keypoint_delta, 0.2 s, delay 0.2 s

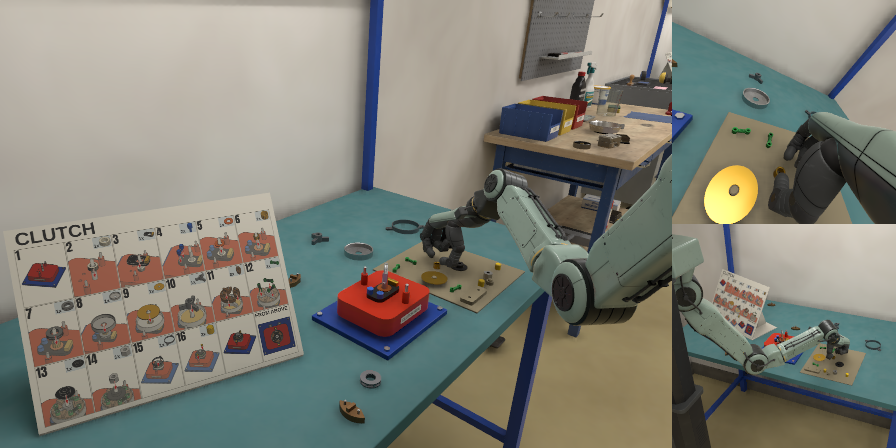R 261 567 1114, -12 99 -4, -47 -3 88, 12, tips 22 34 129, 23 78 131, 8 52 90, -13 48 80. Base. Camera 587, 1 39 92, 100 -3 0

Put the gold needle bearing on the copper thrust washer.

R500502499501501502501500502t500500500i500500500m500500500r500500500
